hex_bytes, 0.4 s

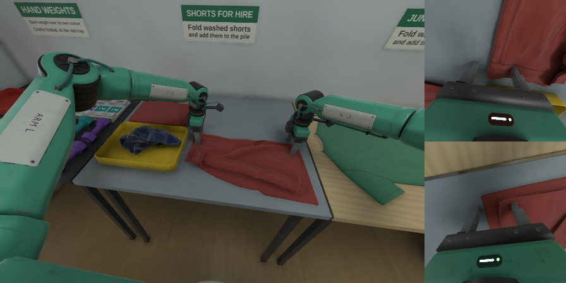R 336 523 530, -1 100 0, -13 0 -99, 73. L -59 522 596, 0 100 0, -13 0 -99, 75. Base. Head 9 43. Camera 1342, 0 69 73, 100 0 0

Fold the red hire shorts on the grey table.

8017CB8017F18007FF6AF8007AA7FF7F87FD8006EF800800800800800
